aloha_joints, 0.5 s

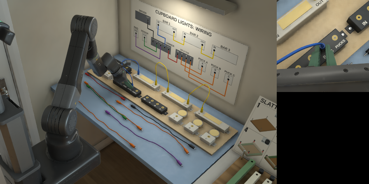R joints -29 57 90 -64 35 121, 645 158 53, 45 -35 -82, -61 -79 0, 12. Torso joints 502. Camera -469 -954 1233, 57 54 -61, 69 -72 1
[-0.505, 1.003, 1.569, -1.119, 0.619, 2.118, 0.11, 0.502]

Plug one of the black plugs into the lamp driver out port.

[-0.513, 0.986, 1.576, -1.098, 0.623, 2.102, 0.22, 0.503]
